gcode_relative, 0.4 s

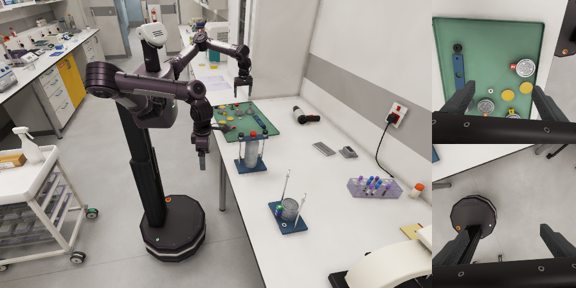R 322 -375 316, 0 0 -100, 0 -100 0, 110. L 523 324 282, 0 0 -100, -97 -25 0, 87. Base. Camera 404 -1078 901, -4 81 -59, 100 4 -1

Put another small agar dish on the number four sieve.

T1 G91 G1 X0.3 Y-0.4 Z-0.2
T2 G91 G1 X0.3 Y-0.4 Z-0.1
M100 (base) -13.1 14.5 3.1
